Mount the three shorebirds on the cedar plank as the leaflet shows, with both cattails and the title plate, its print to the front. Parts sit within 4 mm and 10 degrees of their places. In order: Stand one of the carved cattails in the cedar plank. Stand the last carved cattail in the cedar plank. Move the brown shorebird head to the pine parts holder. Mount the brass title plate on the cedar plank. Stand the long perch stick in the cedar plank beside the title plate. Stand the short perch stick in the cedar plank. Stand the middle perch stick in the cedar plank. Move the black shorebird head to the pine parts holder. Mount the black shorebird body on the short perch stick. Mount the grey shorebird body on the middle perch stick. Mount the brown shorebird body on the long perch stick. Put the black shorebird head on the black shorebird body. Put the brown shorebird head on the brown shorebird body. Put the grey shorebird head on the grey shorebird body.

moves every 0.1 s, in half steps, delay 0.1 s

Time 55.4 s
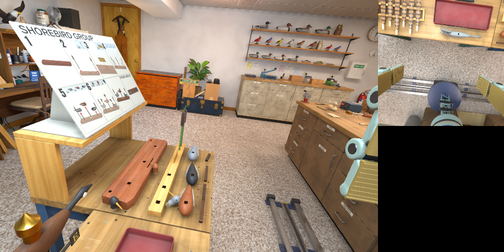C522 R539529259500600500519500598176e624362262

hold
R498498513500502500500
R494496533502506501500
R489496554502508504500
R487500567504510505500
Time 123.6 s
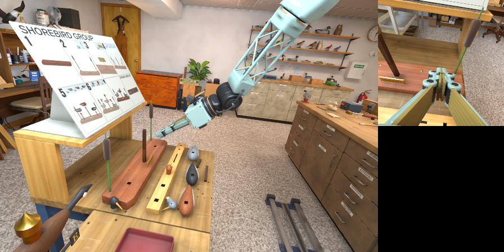C522 R479588438424563513514497599000e593440373

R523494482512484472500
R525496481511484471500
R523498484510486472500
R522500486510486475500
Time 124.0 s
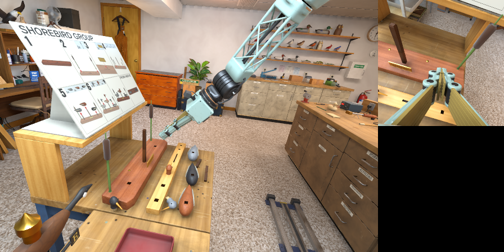C522 R484587435434574510503488599000e593435370

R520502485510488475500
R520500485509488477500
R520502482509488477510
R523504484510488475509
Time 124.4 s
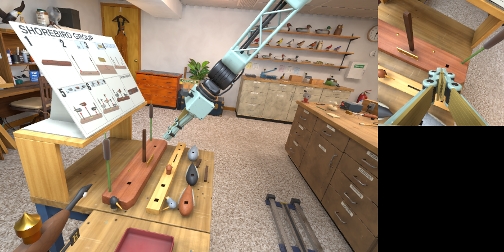C522 R488586432446583510490481598000e592431365

R520502485510488475500
R520502485508486474500
R522504483508486474500
R523504484510488475506
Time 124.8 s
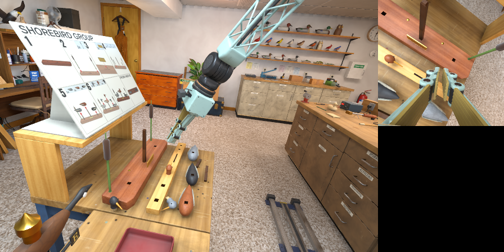C522 R493587428461591512475477594008e588428360

R527504482512486472500
R529504479513482468500
R529506479514482466508
R534506475516480460500
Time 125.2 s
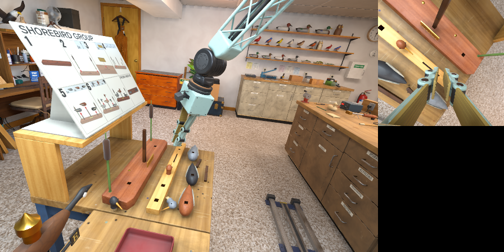C522 R499588424478596517459475588017e584427353

R540508472521476453500
R544510469523474450500
R549512469525472444500
R549512469525472444500
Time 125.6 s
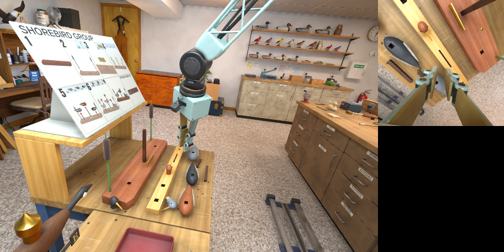C522 R508590418505596529436481574020e574430343

R542514471524474448503
R538514478519478455500
R526516484515484464500
R517514490511488474500
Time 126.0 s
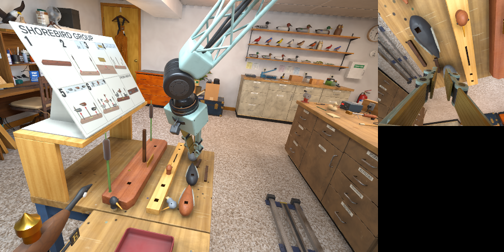C522 R516592413526586544420493559020e567435336

R506508495
R504502498503500495500
hold
hold
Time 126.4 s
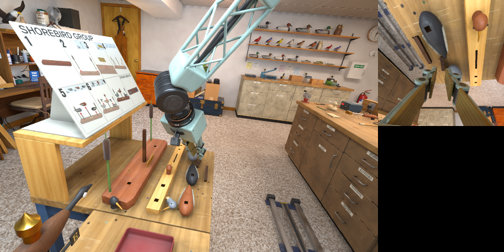C522 R518593412532580551416499554023e562439333

hold
hold
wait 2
R502522504
R505542506
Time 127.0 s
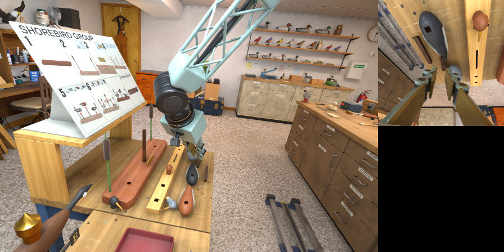C522 R518594412533580551416500555023e562440332

R504546508
R504532505500500500500
R504528505
R504526505500500500477
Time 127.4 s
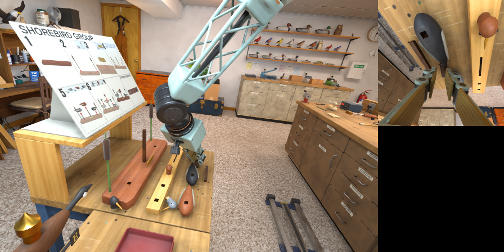C522 R519602413533580550416500555023e560446335

R502514504
hold
hold
hold
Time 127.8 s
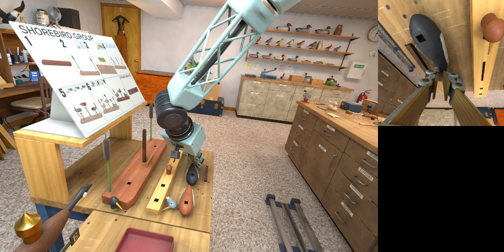C522 R520605414533580550417500555010e559449336

hold
R501498498
R504482498499502504500
R508466499496506509500
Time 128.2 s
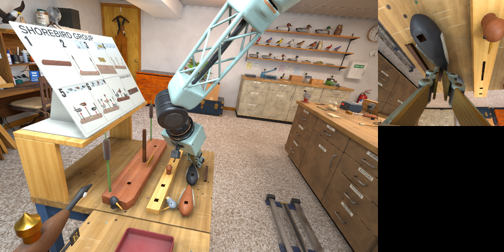C522 R520605414533580550417500555010e560448336

R517458500489512519500
R518460505485518528500
R508456513481522538500
R492450521477524543500
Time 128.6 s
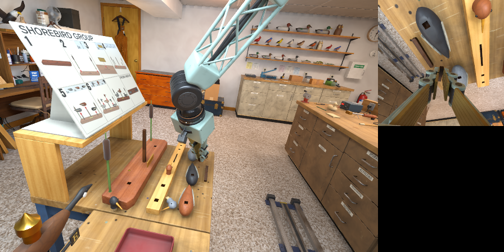C522 R523595415521589541425488565010e571431340

R474452530475528546500
R457458536475528549500
R450468536478526548500
R450474533482524546500
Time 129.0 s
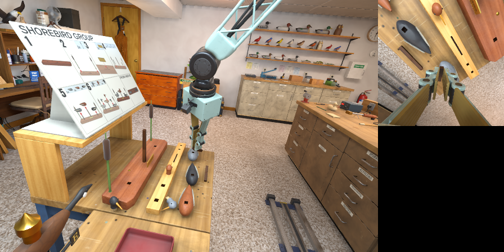C522 R516587421500597525444479580010e582423347

R451480531483520542500
R456486528485518538500
R461490524487516535500
R463492521487516532500
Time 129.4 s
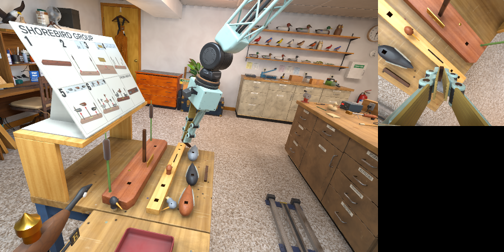C522 R507583427477596516464476590010e590421355

R462494520488516531500
R465498519489514529500
R466498517489514529500
R466496517490514528500
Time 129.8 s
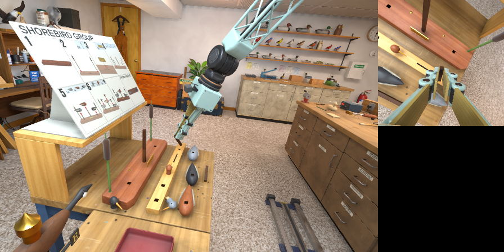C522 R498582431458590512481479596010e594424362

R466498517489512526500
R467500516489512526500
R464504516490514528500
R465504515490514528500
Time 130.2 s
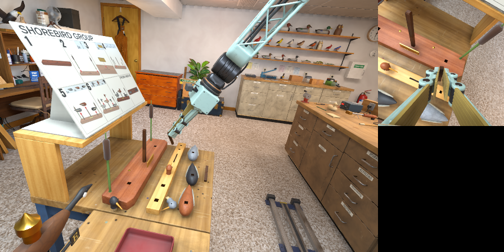C522 R492582434446583510493484598010e595427365

R467504516492514526500
R464506516490514528500
R461512514489516529500
R462514515490516532500
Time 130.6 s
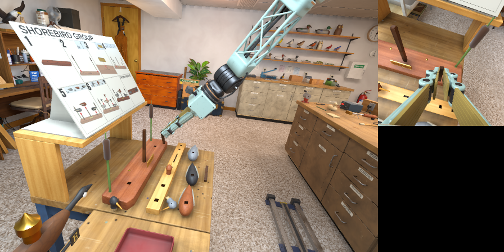C522 R485584437433573510506491599010e595432370

R466514513492514529500
R473512510493512524500
R487508505495508514500
hold
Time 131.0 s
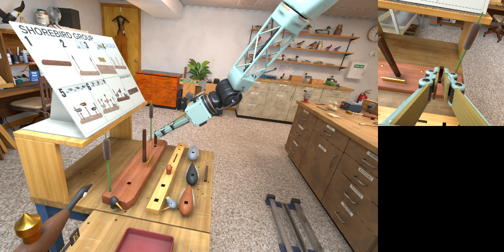C522 R478587439422561513517500599010e593442374

hold
R500510500502500501500
R499518502
R500518503
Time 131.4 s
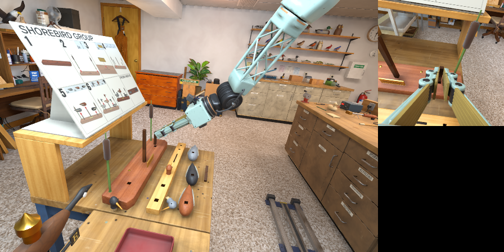C522 R478589439421560514517500599010e593444375

R502512501
R500510500
R500510500
hold
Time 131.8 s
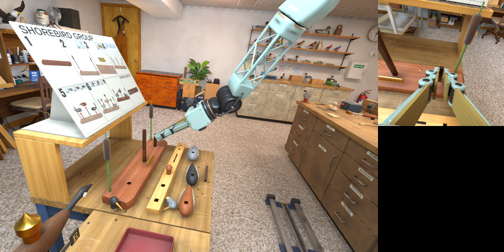C522 R478591439421560514517500599010e592445376

hold
R500500500
hold
R500502500
R500508500
R500518500497500500500
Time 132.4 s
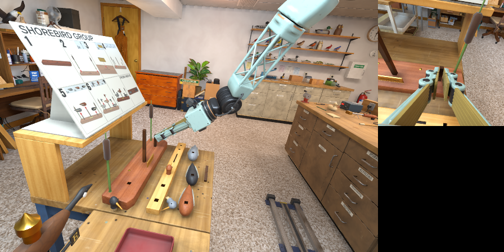C522 R478591439421560514517500599010e592446376

R500522500
R500520500496500502500
R500512500
R500504500498500499514
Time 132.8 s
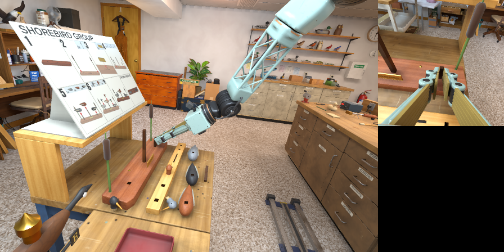C522 R478596439421560512517502598010e591450377

hold
hold
hold
R503498500
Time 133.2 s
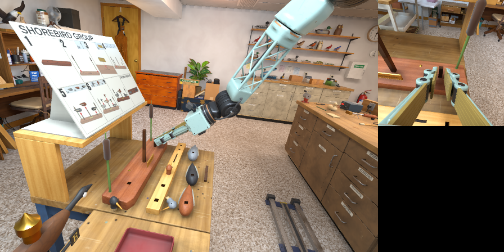C522 R478596439421560512517502598024e591450377

R518490495502496501500
R533480491502490501500
R542478486501476498500
R542488478501464496500
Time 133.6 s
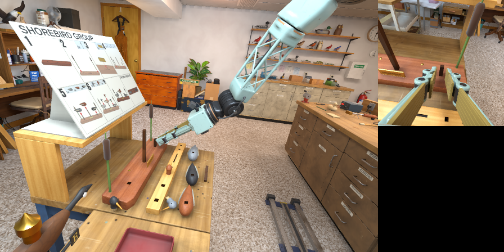C522 R482594438420559511514501599024e594447378

R548492473501454496500
R555494468502448497500
R561496465502442497500
R565498460501438496500
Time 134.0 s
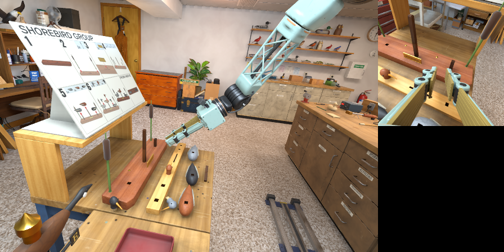C522 R494591431423562485479498598024e604447386

R568498460500436493500
R567500457502436494500
R567502457502436494500
R568502460502436494503
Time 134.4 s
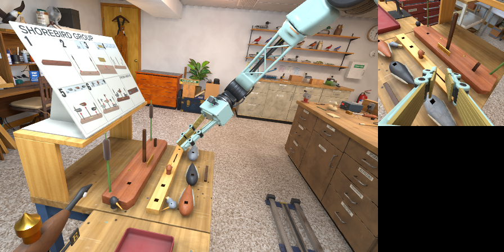C522 R508591422440566455438496578024e607453391

R566506458500436493503
R563508459500438493503
R555508463502444494503
R547510467501450496500
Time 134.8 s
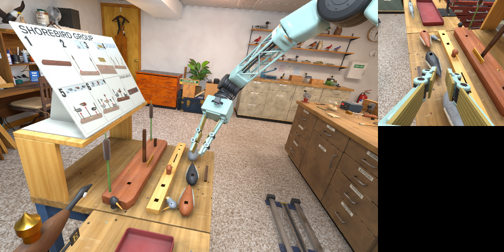C522 R522591414467569436410498544027e603460392

R538512473501460496500
R527514480501470496500
R514510488501482496500
R503506495500492497500
